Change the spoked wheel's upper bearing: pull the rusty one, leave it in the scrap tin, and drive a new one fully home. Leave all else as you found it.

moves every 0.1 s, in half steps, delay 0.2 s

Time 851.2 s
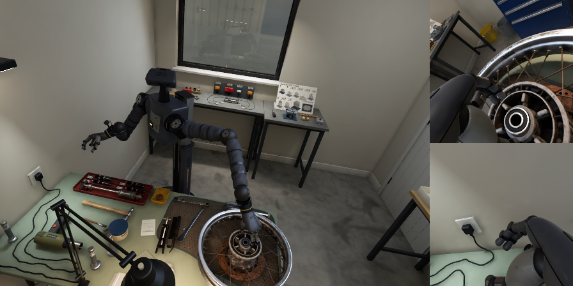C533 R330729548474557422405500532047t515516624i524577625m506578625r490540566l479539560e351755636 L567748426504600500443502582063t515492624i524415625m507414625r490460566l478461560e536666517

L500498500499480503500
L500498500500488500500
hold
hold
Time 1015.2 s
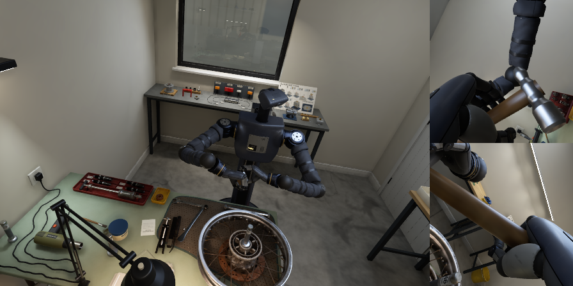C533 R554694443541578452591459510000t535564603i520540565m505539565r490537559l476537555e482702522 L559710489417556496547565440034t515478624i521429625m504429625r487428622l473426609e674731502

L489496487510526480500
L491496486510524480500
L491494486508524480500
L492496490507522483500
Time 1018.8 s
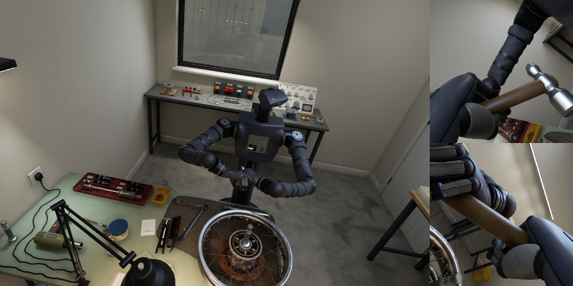C533 R554693443541578453590458509000t535556610i520535581m506537573r490535563l476536556e482702522 L556709484443575533541561432000t515448619i522445625m503456621r487451621l473451608e650715490

Rt488464499i499541507m499547518r498563531l492566530
Rt492480495i498516497l496551505 Lt507471479i498527485r500501500
Ri499509497m500512499r501515498l501523494 Lt506472479
Rt497494498r500509499l502511495
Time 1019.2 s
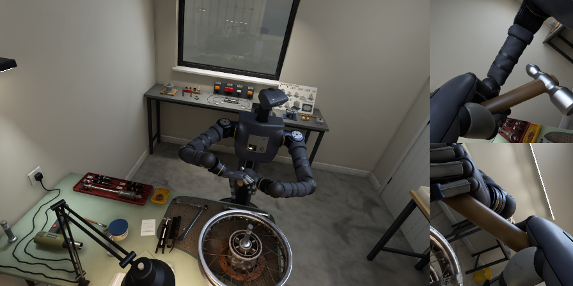C533 R554693443541579454590458509086t519497626i521598627m504597626r487595623l470588609e482702522 L555709484443575534541561432000t515448620i522446625m504456621r487452621l473452608e650715490

Rr500507499 Lt507473480l499500500
Lt507473481
Lt507473482i499528485
hold
Ll501500500
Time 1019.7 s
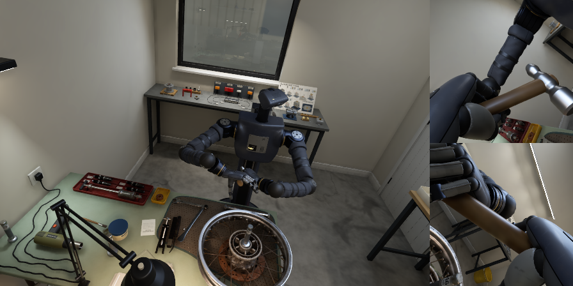C533 R554693443541579454590458509096t515488623i521602625m504606625r487607622l472604602e482702522 L555709484443575534541561432000t514449619i521446625m504457621r487453621l472452608e650715490

Lt507472482i498528484
Lt507472483i498529484
hold
Li497529483
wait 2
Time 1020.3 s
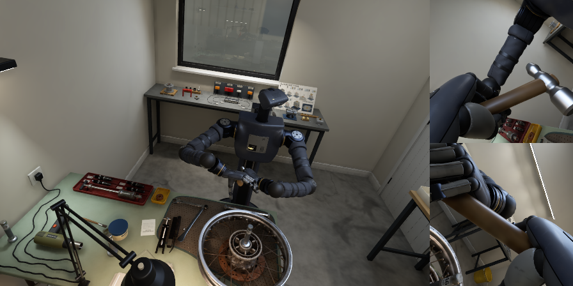C533 R554693443541579454590458509096t515488623i521602625m504606625r487607622l472604602e482702522 L555709484443575534541561433000t515449620i522446625m504457621r487453621l473452608e650715490

Lt508472482
Ll500501500
hold
R499498503 Lt508472483
R497494503 Li497529483l500501500
R494488506 Lt508473483
R491482511
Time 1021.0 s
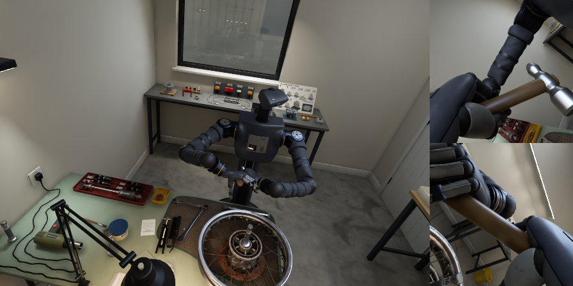C533 R554693443541579454590458509096t515488623i521602625m504606625r487607622l472604602e482702522 L555709484443575534541561433000t515449620i522446625m504457621r487453621l473453608e650715490

R489472516 Ll501501499
R484464522 Li497530482
R478454528
R473446532
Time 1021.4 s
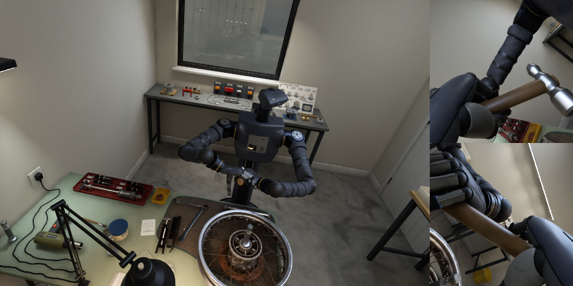C533 R552689446541579454590458508096t515488623i521602625m504606625r487607622l472604602e481700523 L555709484443575533541561432000t515449620i522446625m504457621r487453621l473453608e650715490

R469444533 L508498499
R465446533 L518500498
R461452530 L537502496e530500503
R458464525 L554504493e544500505
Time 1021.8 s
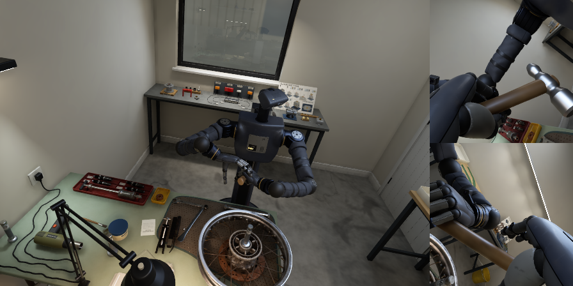C533 R545677453541579454590458508096t515488623i521602625m504606625r487607622l472604602e477696526 L557709484443575533541561432000t515449620i522446625m504457621r487453621l474453608e651715490

R456474519 L570506489501498497500e556504509
R456484514503500501500e483486518 L580508488501496496500e564506515
R465496509511506503500 L585508484501490496500e572506520
R478506505523514505500 L585508482500484494500e577500523
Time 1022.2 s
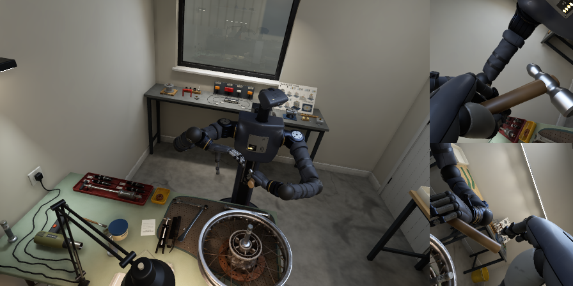C533 R535670458541579454590458508096t515488623i521603625m504606625r487607622l472604602e473692530 L569711482443576532542561433000t515449620i522446625m504457621r487453621l474453608e660716491

R498518501537524509500 L584508481499480492500
R513530494550536511500 L585506478499476492500
R524540490556548511500 L585508478499474490500i497531481
R529546486559556512500 L584508479501472489500
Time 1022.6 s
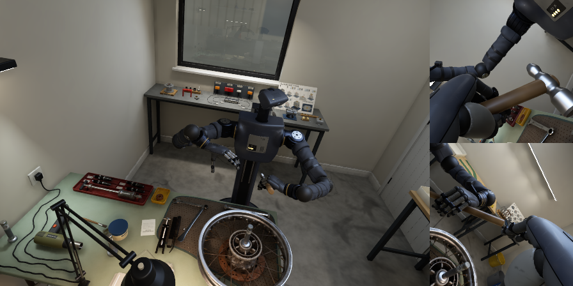C533 R532673459531589468592463487096t515488623i521603625m504606625r487607622l472604602e472688532 L588713477442578523553558438000t515449620i522446625m504457621r487453621l474453608e677717497

R531548486556562511500 L581506477501472489500e570482540
R531548486550568511500 L581506477499474490500e566478541
R531546486542574507500 L581506477499474490500l500501500e561480545
R530546484535578505500 L582508479499472490500
